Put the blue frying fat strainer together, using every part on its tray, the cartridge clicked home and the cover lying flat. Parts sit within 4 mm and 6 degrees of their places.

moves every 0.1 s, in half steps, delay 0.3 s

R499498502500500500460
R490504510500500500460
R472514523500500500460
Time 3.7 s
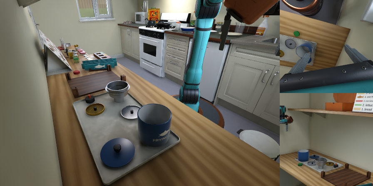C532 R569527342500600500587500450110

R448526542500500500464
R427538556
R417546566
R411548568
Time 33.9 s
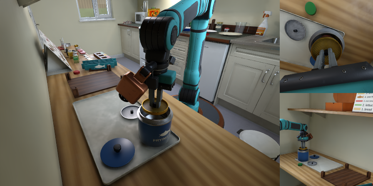C532 R512575350500600500590500457012

hold
R501498503
R498498504
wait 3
R502518501
R504538500
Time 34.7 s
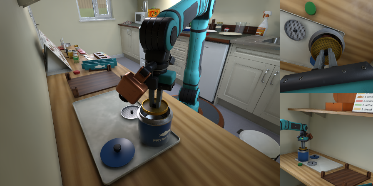C532 R512575350500600500590500457012

R504550500
R502548501
R501542503
R501536503
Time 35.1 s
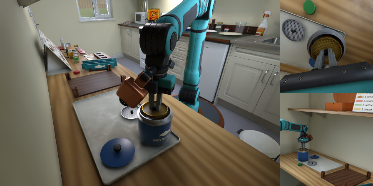C532 R512581350500600500590500457012

R502526501
R502518501
R500508500
hold
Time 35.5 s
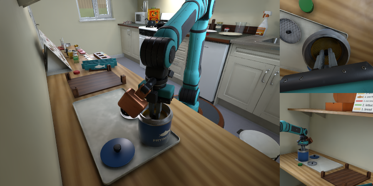C532 R512589350500600500590500457012

hold
R501500503500500500515
hold
hold
hold
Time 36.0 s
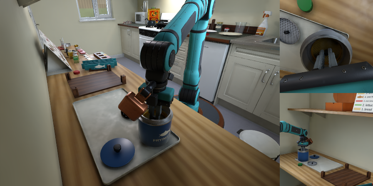C532 R512590350500600500590500457012

R502484501
R502464501
R497436505
R492412514500498500500
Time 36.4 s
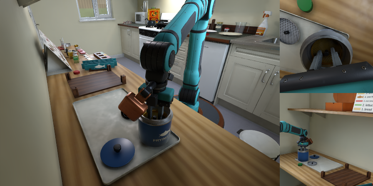C532 R512590350500600500590500457027

R478410532500496500508
R463426555
R449456574500496500500
R439486588500496500500
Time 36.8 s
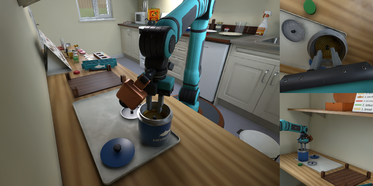C532 R510576352500600500591500458031

R438514589500494500500
R439534588500494500500
R445552582
R449568574502496501500
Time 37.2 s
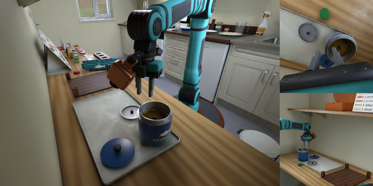C532 R500572367500600500592500461035

R460582562502496501500
R470590547501496503500
R481584531499496502500
R490568519
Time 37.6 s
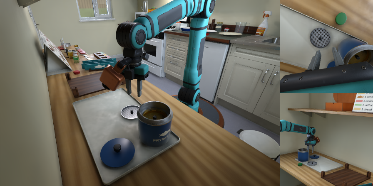C532 R490584381501600500593499464035

R497544510
R501522503
R502506501
hold
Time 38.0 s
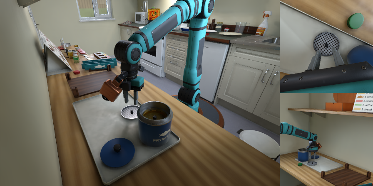C532 R488598385500600499594499465035

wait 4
R503496499
hold
hold
hold
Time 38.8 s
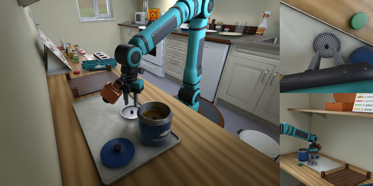C532 R488599385500600500594500465035

R502516501
R502532501
R502546501
R502544501
R504538502
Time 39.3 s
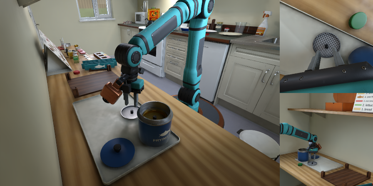C532 R488600385500600500594500465035

R502526501
R502514501
R502504501
hold
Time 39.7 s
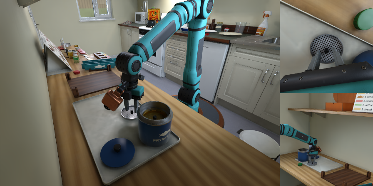C532 R488608385500600500594500465035

R502498501500500500464
R502498501
hold
hold
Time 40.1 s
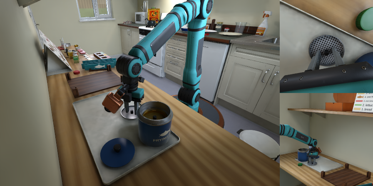C532 R488610385500600500594500465035

R502492501
R502474501
R502448501500498500500
R502418501
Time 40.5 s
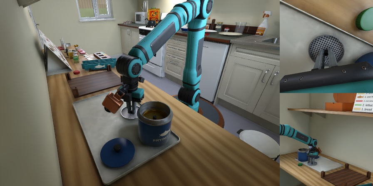C532 R488610385500600500594500465012

R503394499500496500500
R505384496500496500500
R512384486500496500500
R525396466500496500500
